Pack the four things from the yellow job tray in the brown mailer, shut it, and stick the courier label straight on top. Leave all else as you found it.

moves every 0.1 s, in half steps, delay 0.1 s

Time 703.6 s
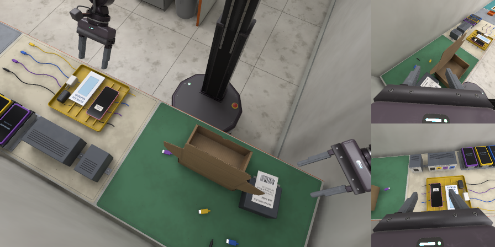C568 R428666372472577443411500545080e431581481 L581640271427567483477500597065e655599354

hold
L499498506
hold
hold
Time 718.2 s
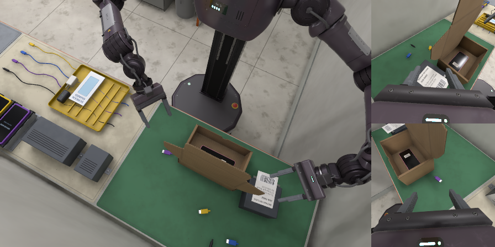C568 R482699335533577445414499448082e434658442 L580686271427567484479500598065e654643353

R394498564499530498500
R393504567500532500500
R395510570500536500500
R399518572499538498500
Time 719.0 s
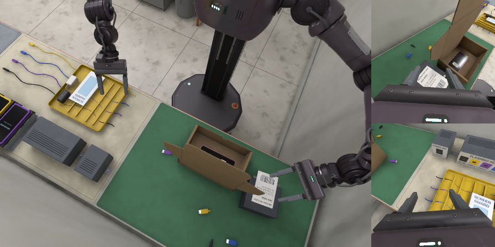C568 R437704365500576435400500500082e431625481 L580686271427567484479500598065e654643353

R404526579498544501500
R411524571498540501500
R422520563497534500500
R442514549498526501500
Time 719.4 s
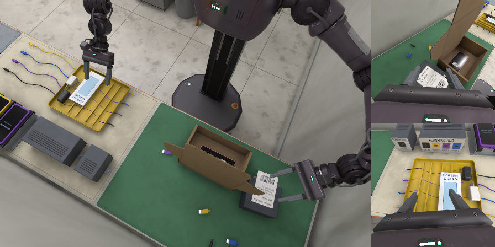C568 R416710381479575437405500532082e433609483 L580686271427567484479500598065e654643353

R465510533498518501500
R484504516
R496502505
hold
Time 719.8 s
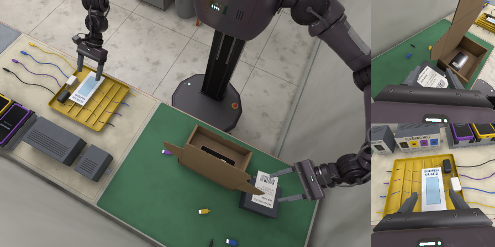C568 R407713389470574440411501545082e433606484 L580686271427567484479500598065e654643353

hold
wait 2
R503498500
hold
R503500500
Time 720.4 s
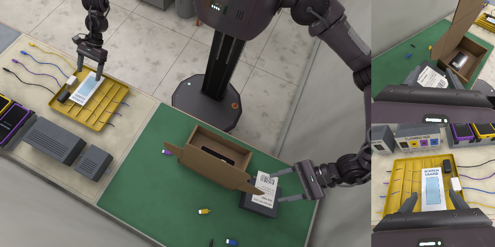C568 R407713388470574440411500545082e433606484 L580686271427567484479500598065e654643353

hold
hold
hold
R495510494500500500504
R490522483
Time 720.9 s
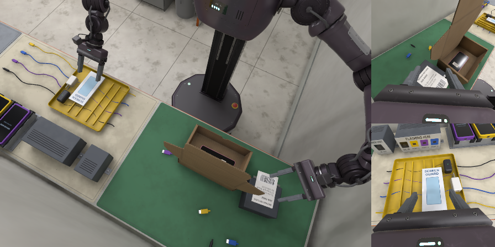C568 R407713388470574440411500545082e433607484 L580686271427567484479500598065e654643353

R489530478503502500500
R488530477
R489526478500500500500
R492522481
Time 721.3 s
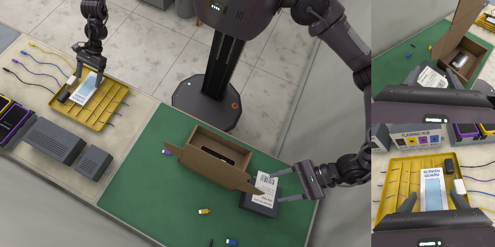C568 R404719383469575441411500546086e431617483 L580686271427567484479500598065e654643353

R493520487
R495514489
R496508495
R500502500
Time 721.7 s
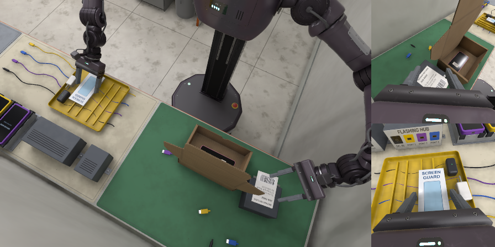C568 R403723380470575441411500546086e431626482 L580686271427567484479500598065e654643353

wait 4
R500498503
hold
R500498503
hold
hold
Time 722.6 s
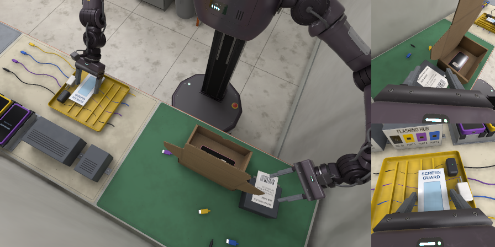C568 R402724379470575441411500546086e431626482 L580686271427567484479500598065e654643353

R501498502500500500497
hold
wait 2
R500500503498500501497
hold
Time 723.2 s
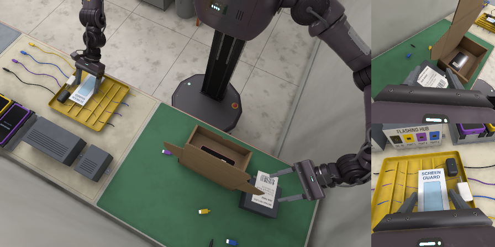C568 R402724380470575441411500546083e431626482 L580686271427567484479500598065e654643353

R500500503500500500497
hold
R501498502500500500497
hold
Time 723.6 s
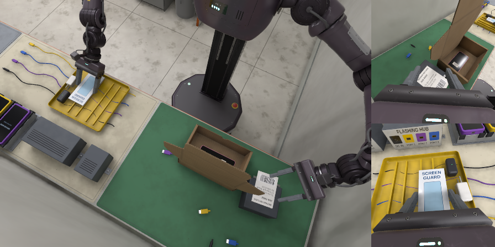C568 R402724380469574441411500546077e431626482 L580686271427567484479500598065e654643353

R501498502500500500497
hold
R501498502500500500497
R501498502500500500497
R501498502500500500497
R501498502500500500497
hold
R501496502500500500497
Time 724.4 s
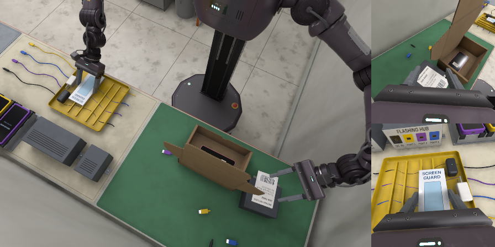C568 R402724380470575441411500546075e431626482 L580686271427567484479500598065e654643353

R502482506
R509464509
R530448501498490501500
R554440486500480500500
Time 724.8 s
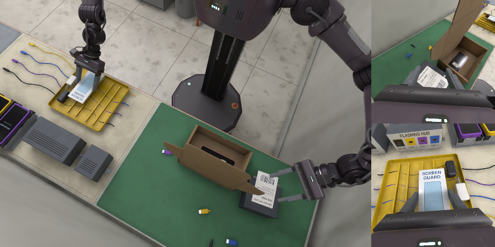C568 R404719380470575441411500545075e431622482 L580686271427567484479500598065e654643353

R580448464500470500500
R600464448500460500500
R607470440499456498500
R607470440499456498500
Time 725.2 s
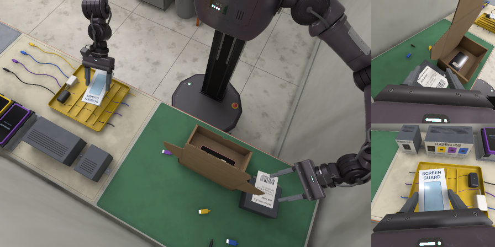C568 R423709371486575435402500521075e431617483 L580686271427567484479500598065e654643353

R608470442500456500500
R608470442500456500500
R608470442500458500500
R607472443500458500500
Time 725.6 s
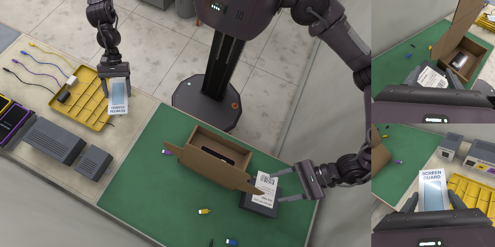C568 R443703359506575434400500491075e430633478 L580686271427567484479500598065e654643353

R607476443500460500500
R608482442500462500500
R607490440500466500500
R606494441500468500500
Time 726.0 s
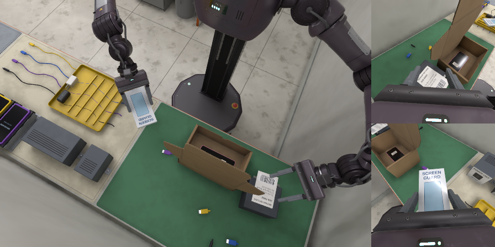C568 R470698344527575439409499459075e431651461 L580686271427567484479500598065e654643353

R606498441499470498500
R604500440499472498500
R604502442500472500500
R604500442500472500500
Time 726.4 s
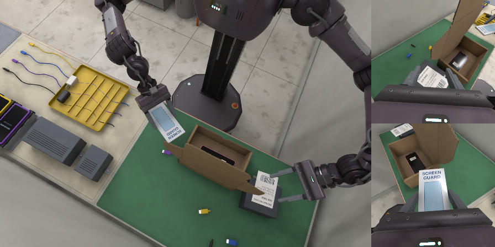C568 R491698332539575446419500441075e437661437 L580686271427567484479500598065e654643353

R603500441500472500500
R603500441500472500500
R602502444500472500500
R601500445499472498500
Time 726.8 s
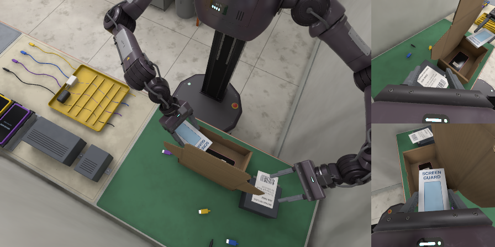C568 R517699316551575458436500423075e448662414 L581686271427567484479500598065e654643353

R591500449499476498500
R579500456498480501500
R558498468498484501500
R537498483499490498500
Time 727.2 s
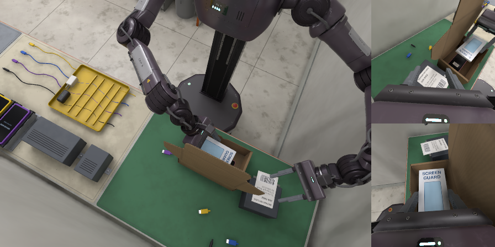C568 R536699305558575468451500413075e463656395 L581686271427567484479500598065e655643353

R515498494499496498500
hold
hold
hold
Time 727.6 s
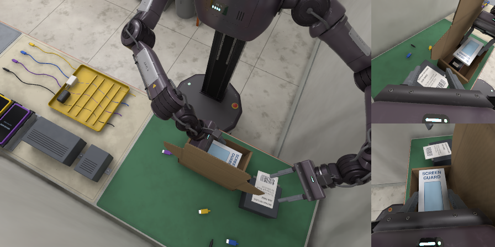C568 R540699303559575469454500411075e467654391 L580686271427567484479500598065e655643353

R501512502
R504530499
R507548500
R507560500500500500500
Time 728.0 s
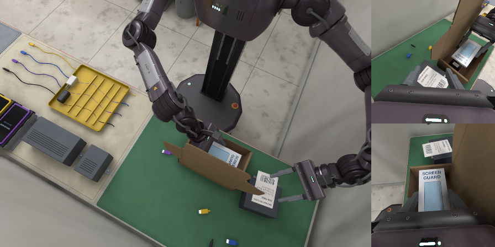C568 R540704302559575469454500411075e468655391 L581686271427567484479500598065e655643353

R506566498
R506562498
R506550501e528516497
R501534502
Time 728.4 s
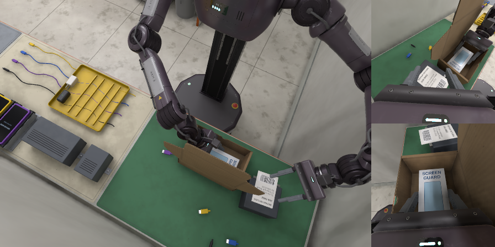C568 R542718301559575470454500411075e472658391 L580686271427567484479500598065e655643353

R500524503
R498516504
R500506503
R500500503
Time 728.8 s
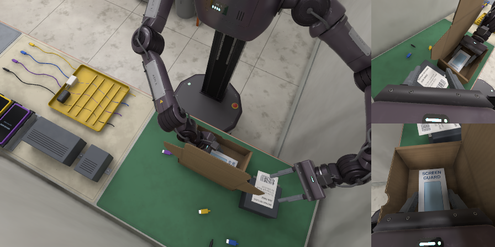C568 R542724301559575469454500411075e475661392 L580686271427567484479500598065e655643353

hold
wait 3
R498496504
hold
hold
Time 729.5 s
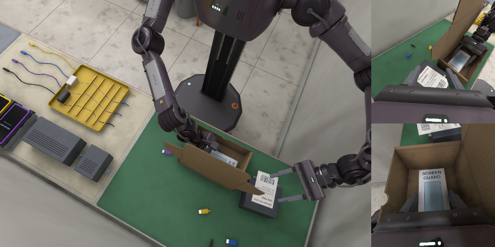C568 R542724301559575469454500411075e475661392 L580686271427567484479500598065e655643353

hold
R500498503500500500511
hold
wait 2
R498498504
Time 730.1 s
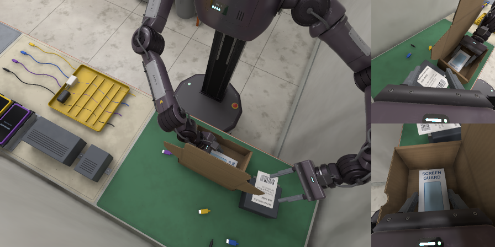C568 R542724301559575469454500411084e475661392 L580686271427567484479500598065e655643353

hold
hold
hold
R501480504
R501458504
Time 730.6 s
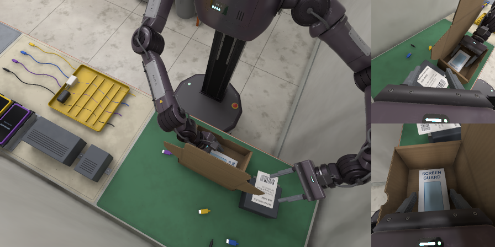C568 R542724301559575469454500411086e475661392 L580686271427567484479500598065e655643353

R498430504
R489412508500502500500
R461418525500510500500
R430438543500516500500
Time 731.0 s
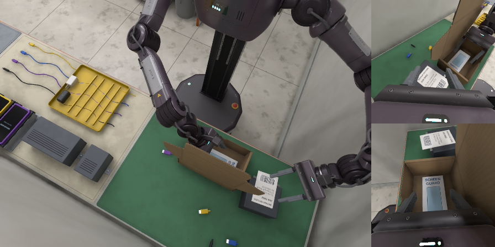C568 R541710302559575469453500412086e470657392 L581686271427567484479500598065e655643353

R407464555499522498500e426524568
R396484558499526498500e429530583
R394496562499526498500
R394496562499524498500
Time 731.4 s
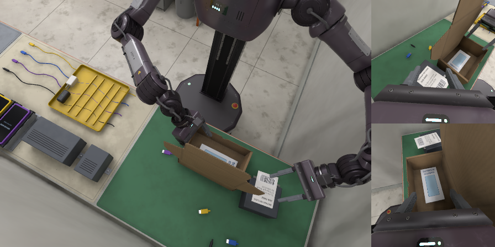C568 R522701312553574459440499420086e454661406 L580686271427567484479500598065e655643353

R393496560499526498500
R393496560499526498500
R394496562499526498500
R394496562499526498500
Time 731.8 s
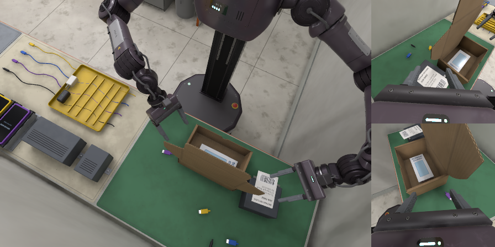C568 R502700323545573450427499432086e440662429 L581686271427567484479500598065e655643353

R393494560499526498500
R393494560499524498500
R393496560499524498500
R393498560499526498500
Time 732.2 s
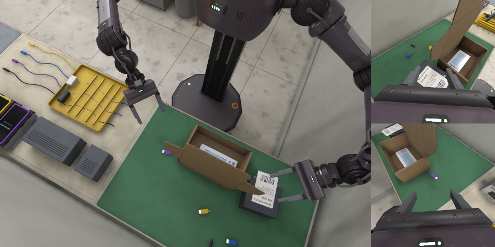C568 R475699338534572440413499450086e433656452 L580686271427567484479500598065e654643353

R390500559499528498500
R389504558497530500500
R388510553498534501500
R387516552498536501500
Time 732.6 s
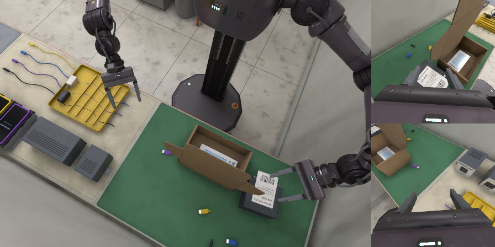C568 R454699349523572434406500467086e430641472 L580686271427567484479500598065e654643353

R385522549497538500500
R385526546497540500500
R384528544497540500500
R383528547497542502500
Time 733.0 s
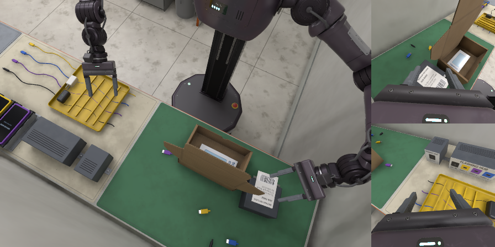C568 R429703360504571429400500494086e431626481 L580686271427567484479500598065e654643353

R383528547497542502500
R388528546497540500500
R397524542497538500500
R409522538498534501500
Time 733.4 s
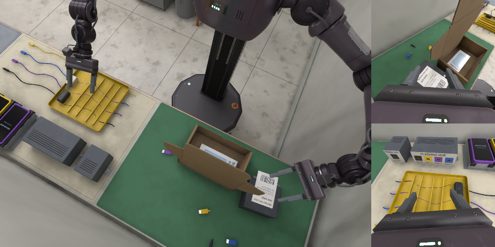C568 R400710371479569431404500529086e431622482 L580686271427567484479500598065e654643353

R435516530498524501500
R458510520498516501500
R481504511
hold
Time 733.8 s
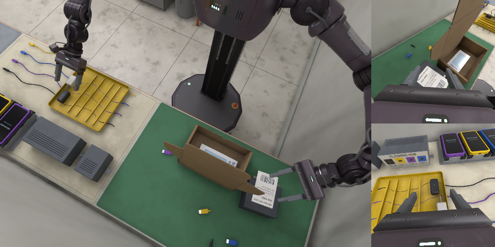C568 R384714377466568435412500547086e431624482 L580686271427567484479500598065e654643353

hold
hold
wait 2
R504498499
hold
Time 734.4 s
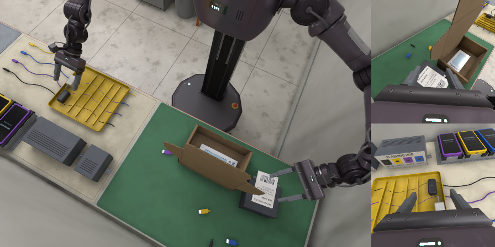C568 R384715378465568435412500547086e431624482 L580686271427567484479500598065e654643353

hold
hold
R499502498500500500460
R498506497500500500460
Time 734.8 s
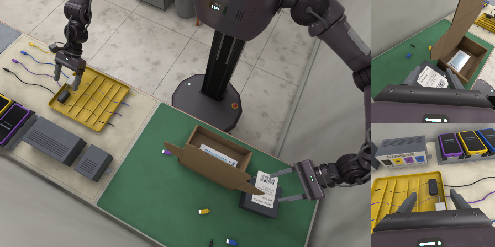C568 R384714377465568435412500547086e431624482 L580686271427567484479500598065e654643353

R496506495500498500460
R496506495
R498506494500498500460
R498508494500498500469
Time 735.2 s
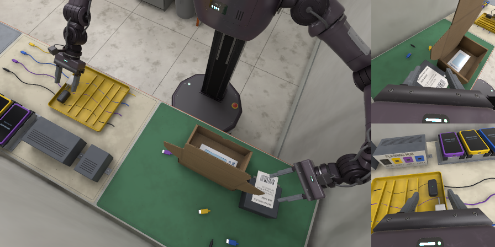C568 R383716376466568435412500547066e431628481 L580686271427567484479500598065e654643353

R495512489
R492516486
R491518484
R491518484
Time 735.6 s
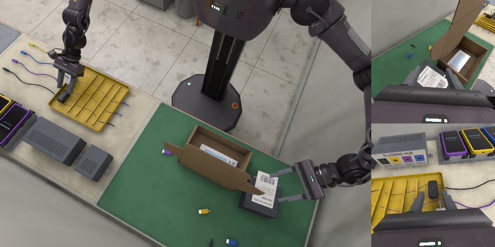C568 R382719373467568435411500546038e431633480 L580686271427567484479500598065e654643353

R492516486
R492514486
R493512487
R497512490
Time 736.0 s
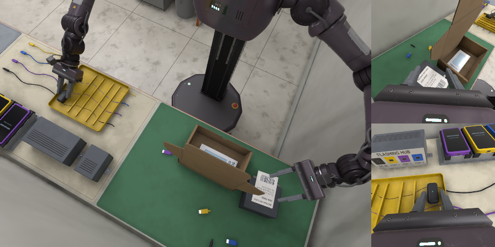C568 R380723369467568435411500546035e431641476 L580686271427567484479500598065e654643353

hold
hold
hold
hold
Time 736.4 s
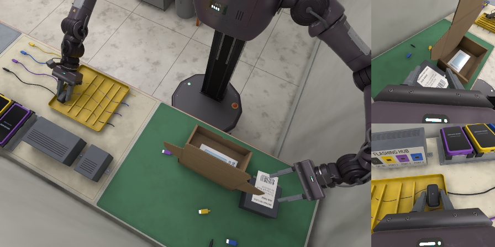C568 R379725368467568435411500546035e432643475 L580686271427567484479500598065e654643353

R501500502
hold
R501498502500500500490
hold
hold
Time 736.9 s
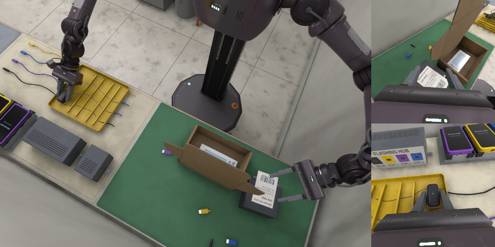C568 R379725368467568435411500546035e432643475 L580686271427567484479500598065e654643353

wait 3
R501498502500500500494
hold
hold
R502482506
R510462510
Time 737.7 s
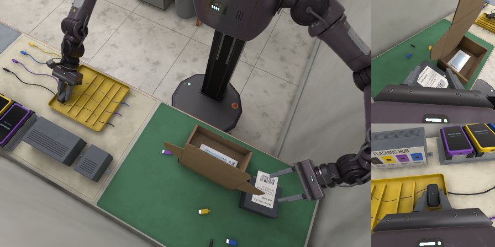C568 R379725368467568435411500546029e432643475 L580686271427567484479500598065e654643353

R535446507500492500500
R563440499500482500500
R593448485500470500500
R615464474500462500500
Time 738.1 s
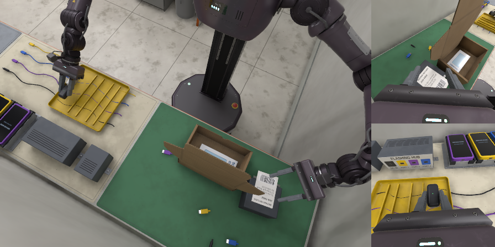C568 R387715369471568433408500540029e431633479 L580686271427567484479500598065e654643353

R623470468500460500500
R623470468500460500500
R624470470500460500500
R625472472499460498500
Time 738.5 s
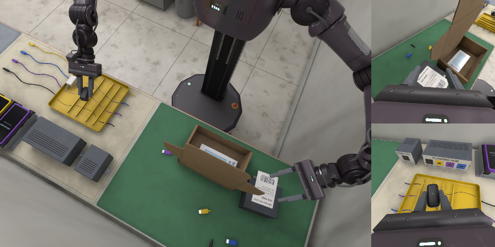C568 R413707362491569428401499512029e431628480 L580686271427567484479500598065e654643353

R625472472499460498500
R622472471500460500500
R620474468500462500500
R619478464500464500500
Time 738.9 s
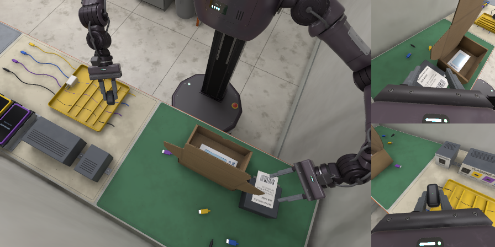C568 R440702355513568428402500481029e430633478 L580686271427567484479500598065e654643353

R617482457500466500500
R617488453502470499500
R613494448500474500500
R610498443499476498500
